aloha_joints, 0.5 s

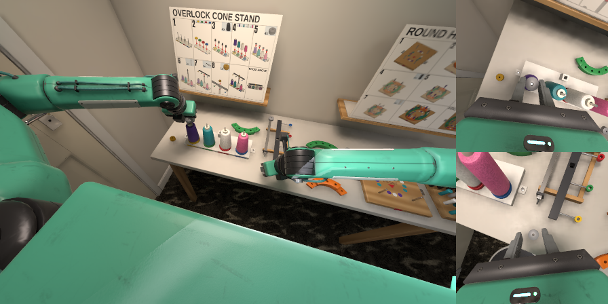R joints 83 36 -105 131 -134 70 75, 461 -55 59, 40 24 -89, 50 -87 -1, 42. L joints 99 65 -105 126 61 -74 -103, 549 311 152, 46 8 -89, 17 -98 0, 28. Torso joints 567. Base. Camera 125 21 588, 56 16 -81, 27 -96 0
[1.721, 1.134, -1.831, 2.205, 1.073, -1.298, -1.803, 0.25, 1.449, 0.620, -1.841, 2.278, -2.343, 1.215, 1.312, 0.38, 0.567, 0.000, 0.000, 0.000]

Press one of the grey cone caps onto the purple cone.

[1.694, 1.129, -1.841, 2.200, 1.042, -1.278, -1.790, 0.01, 1.449, 0.621, -1.841, 2.278, -2.343, 1.214, 1.311, 0.38, 0.567, 0.000, 0.000, 0.000]
